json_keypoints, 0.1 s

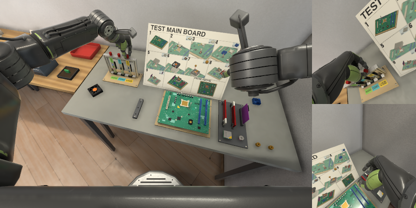R 420 -246 273, 56 9 -82, 23 -97 5, 19, tips 15 23 125, 15 70 125, 6 44 74, -10 40 66, -21 39 60. L 673 143 153, 0 0 -100, -97 25 0, 0, tips 8 -39 124, 23 -57 125, 7 -45 70, -10 -42 61, -22 -41 56. Base. Head 0 56. Camera 94 -1 584, 56 0 -83, 0 -100 0
{"right": {"points": [352.8, -256.6, 371.9, 415.2, -227.1, 271.9, 424.3, -264.7, 274.0], "thumb": [14.6, 23.3, 124.7], "index": [15.4, 70.3, 125.3], "middle": [5.9, 43.5, 74.2], "ring": [-9.6, 39.9, 66.0], "little": [-21.5, 38.8, 59.7]}, "left": {"points": [673.3, 143.1, 272.8, 663.7, 145.6, 152.8, 683.1, 140.6, 152.8], "thumb": [8.1, -38.7, 124.1], "index": [22.8, -56.9, 124.9], "middle": [7.0, -44.9, 69.7], "ring": [-9.6, -42.0, 61.4], "little": [-21.7, -41.1, 55.9]}, "base": [0.0, 0.0, 0.000], "head": [0.000, 0.979]}

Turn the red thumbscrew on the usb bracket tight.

{"right": {"points": [353.1, -256.5, 371.8, 415.6, -226.9, 271.8, 424.7, -264.5, 273.9], "thumb": [15.0, 22.9, 124.8], "index": [14.4, 69.8, 125.3], "middle": [5.7, 43.8, 73.4], "ring": [-9.7, 39.8, 66.0], "little": [-21.0, 38.9, 59.2]}, "left": {"points": [674.1, 143.3, 272.0, 664.5, 145.8, 152.0, 683.9, 140.8, 152.0], "thumb": [4.1, -39.1, 124.1], "index": [25.6, -56.4, 124.8], "middle": [6.9, -44.9, 68.9], "little": [-21.5, -41.1, 56.0]}}
